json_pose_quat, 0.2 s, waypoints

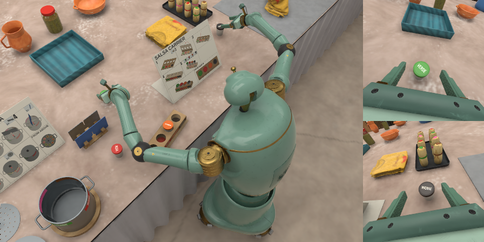R 687 -620 121, 85 7 -53, 9 -100 0, 85. L 830 249 119, 80 -10 -59, -13 -99 0, 84. Base. Camera -118 708 1374, 35 -40 -85, -74 -67 0
{"right": {"position": [0.687, -0.620, 0.121], "rotation": [0.021, -0.873, -0.037, -0.485], "gripper": 0.085}, "left": {"position": [0.830, 0.249, 0.119], "rotation": [0.027, 0.890, -0.056, 0.451], "gripper": 0.084}, "base": [0.000, 0.000, 0.000]}

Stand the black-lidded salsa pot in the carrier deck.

{"right": {"position": [0.699, -0.621, 0.108]}}
